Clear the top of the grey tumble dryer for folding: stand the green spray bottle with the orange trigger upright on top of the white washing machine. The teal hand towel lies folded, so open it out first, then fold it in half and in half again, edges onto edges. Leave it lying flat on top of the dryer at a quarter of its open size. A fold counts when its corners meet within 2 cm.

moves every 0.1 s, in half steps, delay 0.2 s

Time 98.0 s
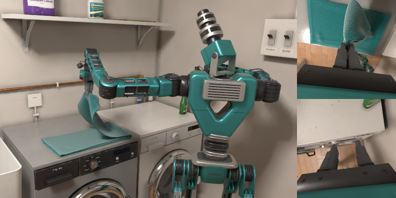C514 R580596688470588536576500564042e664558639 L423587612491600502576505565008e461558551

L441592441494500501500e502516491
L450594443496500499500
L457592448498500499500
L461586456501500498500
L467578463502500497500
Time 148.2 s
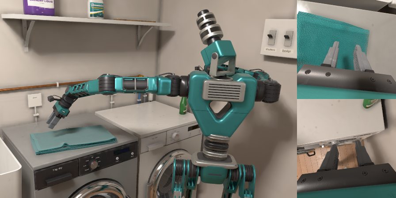C514 R580596689469588536576500564042e664558639 L375627596447584487451483585037e458560561

L527488410528494476500
L525498416530492480500
L521512426538488486500
L516522432549484491500
L514530438552480494500
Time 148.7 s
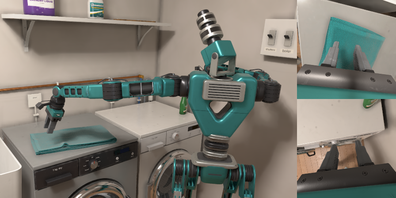C514 R580596688469588536576500564042e664558639 L382624571467594509441472576037e466561538

L513532440552480494500e538572466
L513532442551480495500
L513532440551480495500
L511530438549480494500
L510528443546482495500
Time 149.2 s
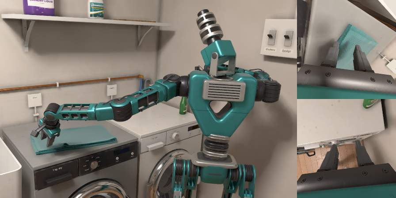C514 R580596688469588536576500564042e664558639 L386632554466582547428446543037e477577526

L507518468530490497500
L502506491
hold
hold
R503496492500500497540 L509482502487508498540
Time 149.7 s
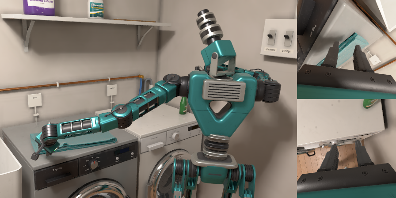C514 R580596688469588536576500564042e664558639 L388637545463567564423439519037e478586529

R506494485498500496540 L519464504477516498540
R509492482497500498540 L526458505472518497540
R509492482498500499540 L526458505472518497540
R508492483498500499535 L526458505474518495540
R508492483497500498500 L526456505474518495532
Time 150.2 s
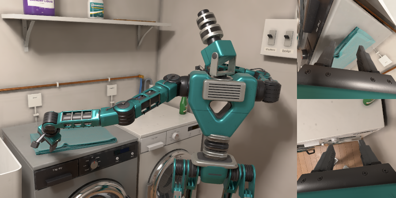C514 R582594685471589535576500565064e665557639 L392630546471578555425446537058e481580523

R506494485 L526458505477516498500e507442480
R505496486498500499500 L524464505481514498500e504404485
R506496489e503500500 L523468502483512500500e502384494
R506494489498500499500e507492498 L528462503483512500500e504374508
R507496488 L534454505480512500500e502362527
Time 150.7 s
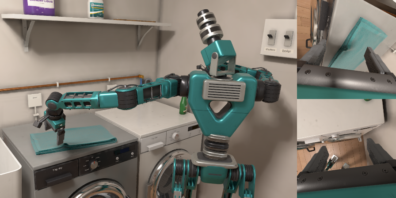C514 R583593681472590533576500564094e667556638 L399619547480589540431458559094e483563517

R506494485497500498500 L538448503477514498500e506356549
R506494485 L540444503476516499500e505360571
R506494485 L538448503476516499500e507376585
R504496491498500499500 L524466501e505426561
L507488500496502499500e500476523
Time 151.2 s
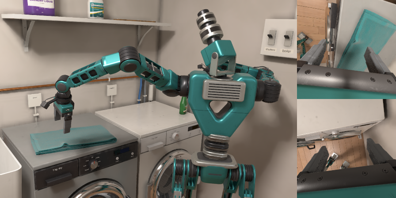C514 R585591677474591532576500564094e668554638 L409606548485596523439473575094e484525527

Le500498503
hold
hold
hold
hold
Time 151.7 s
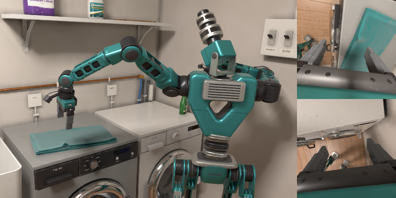C514 R586591677474591531577500564094e669554637 L411603548486597519441476577094e485516535

hold
hold
hold
hold
hold
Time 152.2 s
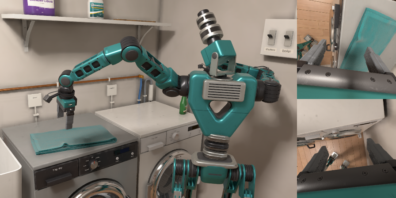C514 R586591677474591531577500564094e669554638 L411603548486597519441476577094e485516535

hold
hold
hold
hold
hold
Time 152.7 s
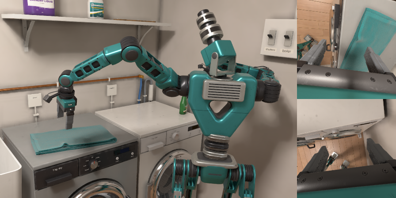C514 R586591677474591531576500564094e669554638 L411603548486597519441476577094e485516535

done
